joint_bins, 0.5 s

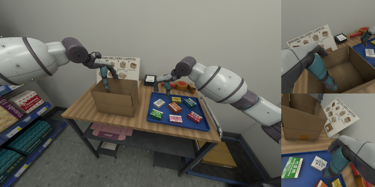R joints 89 50 -54 106 68 -74 11, 753 -185 119, -4 -3 -100, 80 60 -5, 73, tips 21 11 153, 30 105 155, 6 105 154. L joints 124 55 -90 108 79 -58 47, 766 154 220, -6 -22 -97, -97 24 0, 116, tips 21 11 153, 30 -125 155, 5 -127 155. Torso joints 426. Base. Camera 226 -5 532, 79 -4 -61, -6 -100 0

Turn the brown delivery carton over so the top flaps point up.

126 128 127 128 128 129 128 156 128 128 128 128 128 128 128 128 128 123 118 121 134 102 119 144 254 128 136 124 128 119 124 128 120 124 131 128 128 128
